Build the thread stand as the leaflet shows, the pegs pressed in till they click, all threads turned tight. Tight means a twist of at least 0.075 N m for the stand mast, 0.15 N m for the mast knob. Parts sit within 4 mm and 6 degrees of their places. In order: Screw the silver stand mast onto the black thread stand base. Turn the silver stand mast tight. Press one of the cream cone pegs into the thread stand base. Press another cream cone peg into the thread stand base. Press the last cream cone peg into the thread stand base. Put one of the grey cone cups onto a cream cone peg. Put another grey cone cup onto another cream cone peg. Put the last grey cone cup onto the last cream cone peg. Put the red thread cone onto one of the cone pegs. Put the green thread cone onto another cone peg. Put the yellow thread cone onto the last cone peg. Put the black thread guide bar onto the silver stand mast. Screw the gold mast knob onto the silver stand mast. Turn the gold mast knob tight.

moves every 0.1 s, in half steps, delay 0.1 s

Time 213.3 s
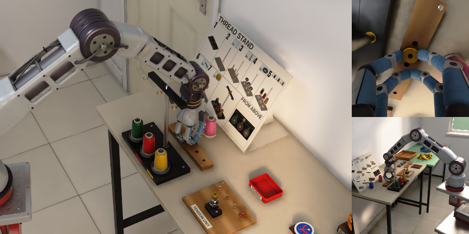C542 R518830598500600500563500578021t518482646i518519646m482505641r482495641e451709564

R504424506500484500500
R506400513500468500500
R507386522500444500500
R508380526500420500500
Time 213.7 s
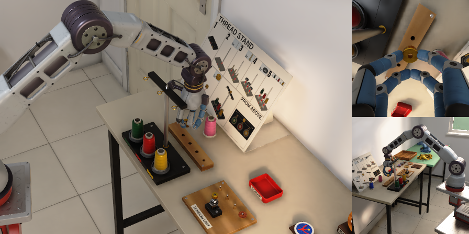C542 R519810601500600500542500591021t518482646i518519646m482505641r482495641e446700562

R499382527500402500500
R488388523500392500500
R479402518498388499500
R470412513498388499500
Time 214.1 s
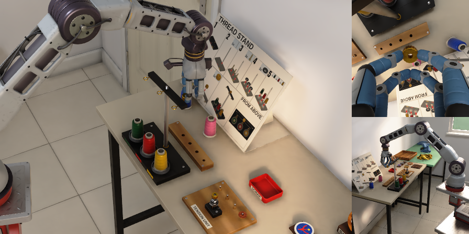C542 R517788605500600500477500597021t518482646i518519646m482505641r482495641e441694562

R459422509500388500500
R451432502500388500500
R445446494500388500500
R441456488497390501500
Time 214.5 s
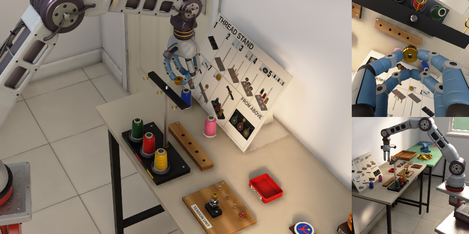C542 R507771606500600500408500538021t518482646i518519646m482505641r482495641e429683559

R443466487498402499500
R452476486500420500500
R469486487499448502500
R481492493499472502500
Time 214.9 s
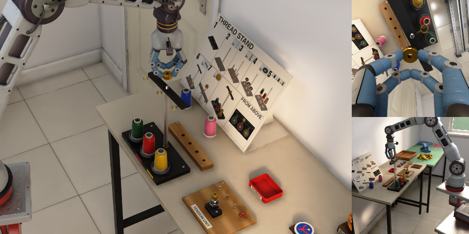C542 R497765603500600500402500480021t518482646i518519646m482505641r482495641e420676555

R492498497500488500500
R498498499500496500500
hold
hold
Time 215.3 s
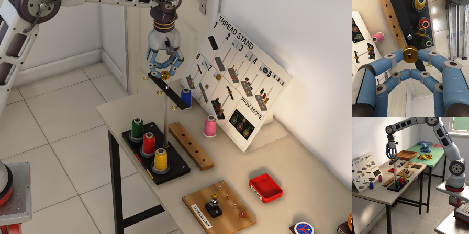C542 R495765603500600500403500475021t518482646i518519646m482505641r482495641e419675554

R505504487
R507506473
R509508469
R506510477
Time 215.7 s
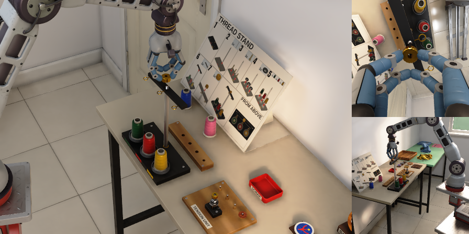C542 R497766599500600500403500475021t518482646i518519646m482505641r482495641e419675552

R503514486
R502512494
R502512501
R500512500
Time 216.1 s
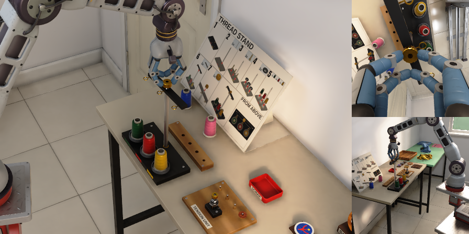C542 R497769597500600500403500475021t518482646i518519646m482505641r482495641e420675552

R500510500
R500508500
hold
hold
R504504501500524500500t501517493i500474489m500489495r500512494
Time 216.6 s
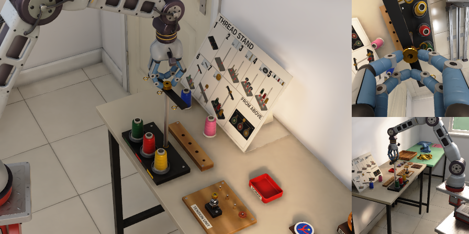C542 R497770597500600500403500475021t518482646i518519646m482505641r482495641e420675552

R508504501500554500500t501515494i499478491m500493497r500508496
R513504498500584500500t500512495i499481493m500496498r500505498
R516504495500608500500t500511496i499483494m500497499r500503499
R517504493502618501500t500510496i500484495m500498499r500503499
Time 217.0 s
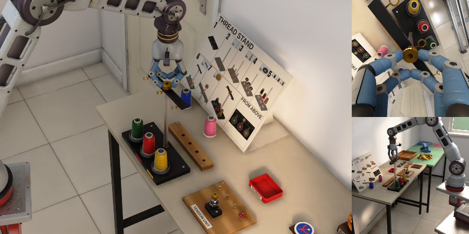C542 R499770597500600500402500521021t518482646i518519646m482506642r482494642e422676553

R515504488502620501500t500511496
R512502485500620500500
R510502484500622500500
R506504483500622500500
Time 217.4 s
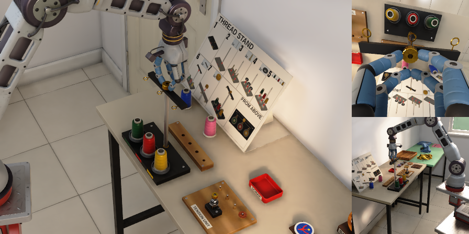C542 R502770595500600500445500583022t518482646i518519646m482507642r482494642e423677552

R502502482500620500500
R498502480500620500500
R494502481502622501500
R491502484500620500500
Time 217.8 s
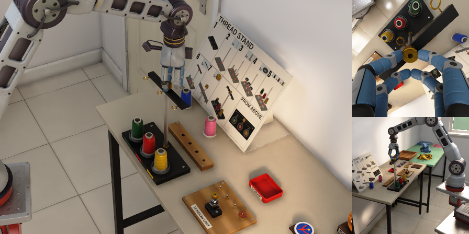C542 R502770591500600500541500591022t518481646i518519646m482507642r482494642e423676550

R487502487500620500500
R484502490500620500500
R483502494500620500500
R482502498500620500500t500510497r500503499
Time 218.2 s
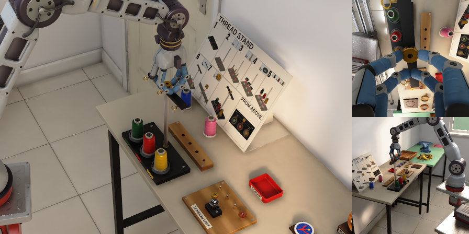C542 R500770588500600500593500536022t518481646i518519646m482507642r482494642e421674549

R482502502500620500500i499485495
R484502505500620500500r500502499
R484502509500618500500i499487496m500499500r500501500
R487502513502618501500t500509497i499488496m500501500r500500499
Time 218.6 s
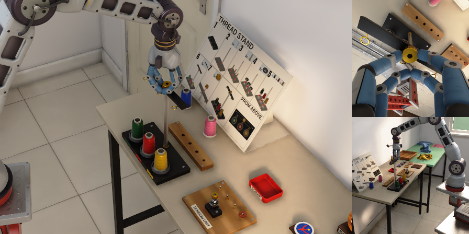C542 R496770589500600500586500450022t518481646i518519646m482507642r482494642e418673548

R490502516502620501500t500508497i499489496r500499500
R494502517499620502500t501507498i499491497m500502501r500498501
R498502518499620502500t501508497i499489496m500501500r500499500
R502500518500620500500t500512496i499485495m500496499r500504499
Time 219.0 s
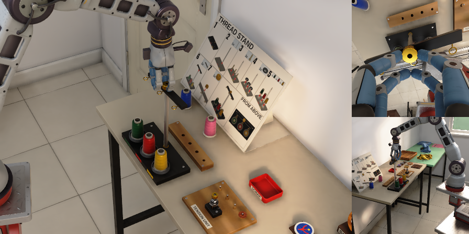C542 R494770592500600500505500400022t518480646i518519646m482508643r482492643e417673550

R505500516502616501500t500509497i500489497m500497499r500503499
R508502513502596501500t500503499i500496499m500499500r500501500
R506500508500566500500t500499500i500501500m500502500r500498500
R502500501500512500500
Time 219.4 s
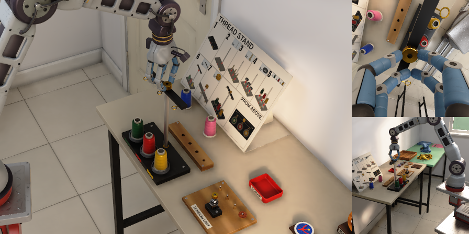C542 R495770595500600500434500425023t518480646i518519646m482508643r482493643e418674551

R498502495500460500500t500499500i500501500m500502500r500498500
R493500489500420500500t500499500m500502501r500498501
R493500485500394500500t500497500i500503500m500504501r500496501
R498500482500382500500t500493500i500506500m500511502r500489502
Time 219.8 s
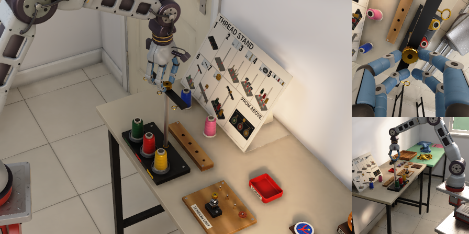C542 R494770594500600500465500406027t518478647i518521646m482510643r482491643e417673550

R502500482498378499500m500513503r500486503
R504498482498378499500t500497500i500503500m500512502r500488502
R508500484500380500500t500501500m500508502r500492502
R511500487500380500500r500495501
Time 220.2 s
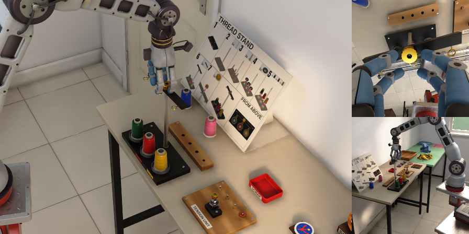C542 R494770591500600500542500409038t518472647i518526646m482522645r482479646e417672549

R515500488500380500500
R517500493500380500500
R518500498500380500500m500501500
R516500501500378500500
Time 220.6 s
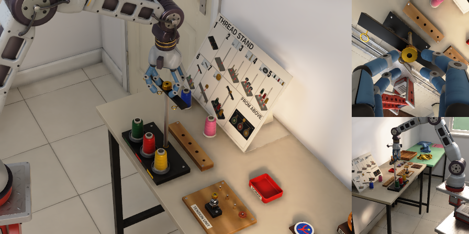C542 R498770588500600500599500487037t518474647i518526646m482526646r482474646e420673548

R518500504500378500500
R516502508499380497500
R515500512499380497500
R512498515500380500500
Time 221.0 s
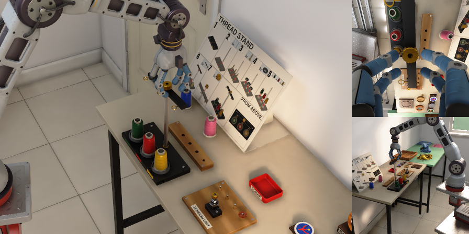C542 R501771589500600500572500569037t518474647i518526646m482526646r482474646e422675550

R507500515500380500500
R502500518500380500500
R498500518498380499500
R496502518498380499500
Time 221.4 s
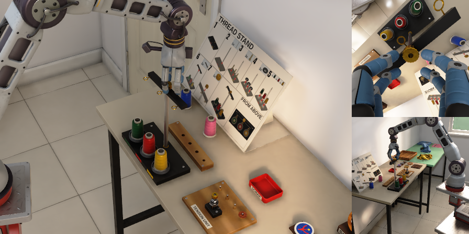C542 R503770593500600500491500600037t518474647i518526646m482526646r482474646e424677551

R492500516500380500500
R489500513500380500500
R485498512500378500500t500502500i500499500m500498500r500502500
R482500509500378500500t500505500i500495500m500495500r500505500
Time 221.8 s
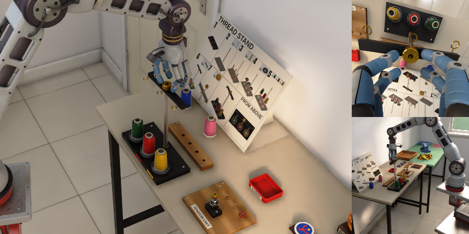C542 R501770596500600500416500555036t518474647i518526646m482526646r482474646e423676553

R482500504500384500500t500505500
R485500499500406500500t500505500i500495500m500495500r500505500
R490500499500432500500t500504500i500495500m500495500r500504500
R494500498500462500500t500505498i500493498m500493498r500507498
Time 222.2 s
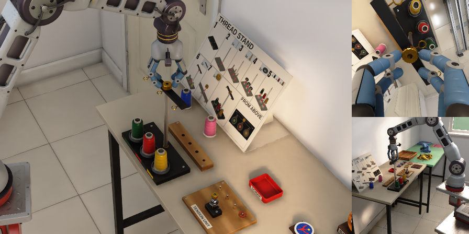C542 R497770597500600500402500481026t518479647i518521646m482521646r482479646e420675552

R498500499t500513495i500482493m500483493r500517493
Rt500520491i500472487m500474487r500527487
Rt500522490i500470485m500476487r500524487
R502500501500504500500t500523490i500469485m500483492r500517492
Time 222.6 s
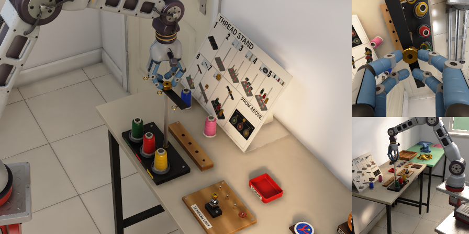C542 R497771597500600500404500471021t518481646i518518646m482506641r482495641e420675552

R504500501500524500500t500522491i500471486m500485493r500515493
R508498501500552500500t500520491i500472487m500487494r500513494
R513498500500584500500t500518493i500475489m500489495r500511495
R516500497500608500500t500515494i500479491m500493497r500507497
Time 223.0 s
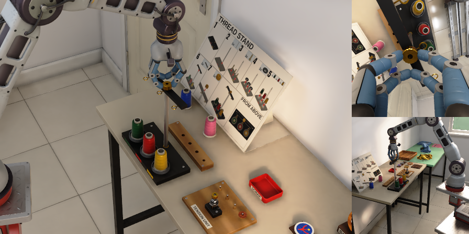C542 R498771597500600500400500497021t518482646i518519646m482506641r482495641e421676552

R517500493500618500500t500513495i500481493m500495498r500505498
R516500491500620500500t500512496i500484494m500497499r500503499
R513500487500620500500t500510497i500485495m500499500r500501500
R510500484500620500500i500486496m500500501r500501500
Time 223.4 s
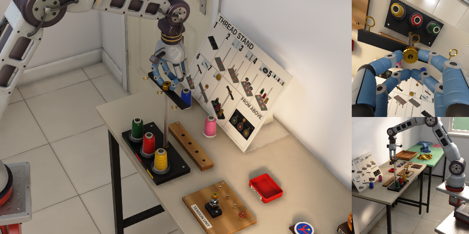C542 R501771596500600500426500567021t518482646i518519646m482506642r482494642e423677552

R506500483500620500500t501508498i500488497m500501501r500499501
R502500482502620501500t501506498i500491497m500504501r500496501
R498500482502620501500t500504499i500493498m500505502r500494502
R493500483500622500500i500494498m500506502r500494502
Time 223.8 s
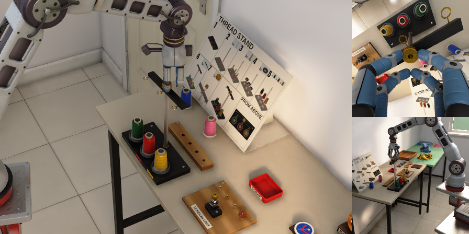C542 R502770592500600500517500599022t519481647i518520647m482509643r482492643e423676550

R491502484500622500500t500503499i500495499m500505502r500495502
R488502485500620500500t500502499m500504501r500496501
R486500491502620501500i500496499
R483500494502620501500
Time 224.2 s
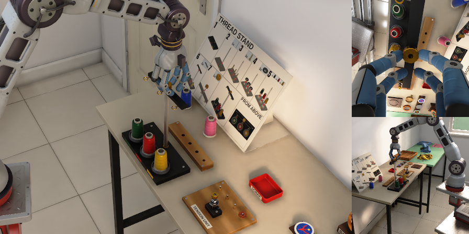C542 R500771589500600500588500548024t518481647i518521647m482515646r482486645e421674549

R482500498499620502500t500506498i500490497m500496499r500504499
R482500502499620502500t500510496i500485494m500490496r500510496
R484500505500620500500t500515494i500478491m500484493r500516493
R484500509500622500500t500514495i500481492m500489495r500511495
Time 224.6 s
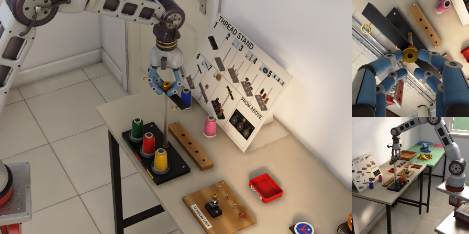C542 R497771588500600500596500472022t518481646i518519646m482512644r482488644e419673548

R487500513500622500500t500512496i500483494m500496499r500504499
R490500516502620501500t500510497i500486495m500499500r500501500
R494500517502620501500t500509497i500488496m500502501r500499501
R499500516500622500500t500507498i500491497m500504501r500496501
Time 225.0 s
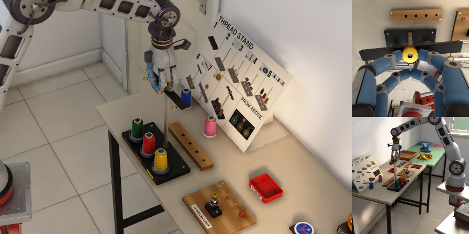C542 R494771591500600500528500404022t518481647i518519646m482507643r482493642e417672549

R502500518500622500500t501505498i500493498m500505502r500495502
R505500516500616500500t500504499i500496499
R506500513500596500500t500502500i500498500m500499500r500501500
R506500508500566500500t499500500i500500499m500497499r500503499
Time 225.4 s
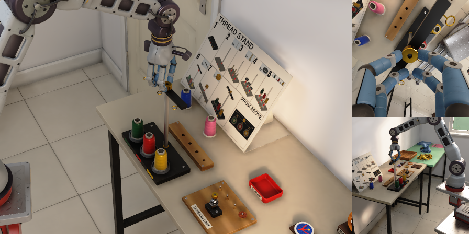C542 R494771595500600500452500412023t518480647i518519646m482511644r482489644e418673551

R502500501500512500500i500500499m500498499
R496498494500460500500t500499499i500501499r500501499
R494498487500420500500i500501500m500501499r500499499
R494500485500394500500t501497500i500503501m500503500r500497500
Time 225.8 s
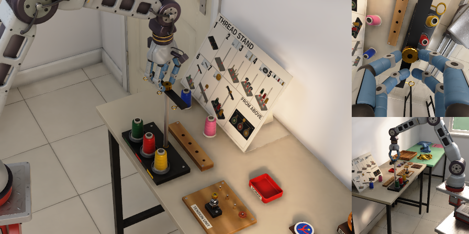C542 R495771595500600500441500419026t517479647i518521646m482509643r482492643e418673551

R498500482500382500500t501493500i500506501m500511502r500489502
R500498481500380500500m500514503r500486503
R504500482498378499500t500497500i500503500m500512503r500487503
R507500486498378499500t500501500m500508502r500491502
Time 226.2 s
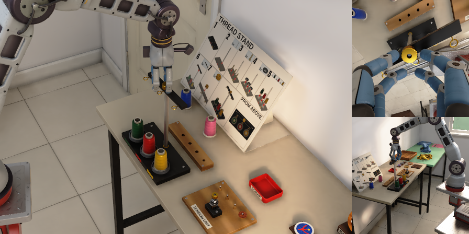C542 R494770591500600500531500405038t518472647i518526647m482520645r482481645e417672549

R511500487500380500500r500495501
R515500488500380500500m500503500
R517500493500380500500
R518500496500380500500r500499500
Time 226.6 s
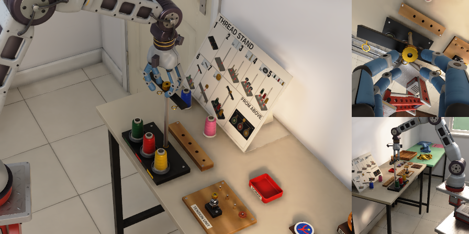C542 R497770588500600500594500465036t518474647i518526647m482526647r482475646e419673548

R517500500500380500500
R518500504500380500500
R516500508499378497500
R515502512499378497500
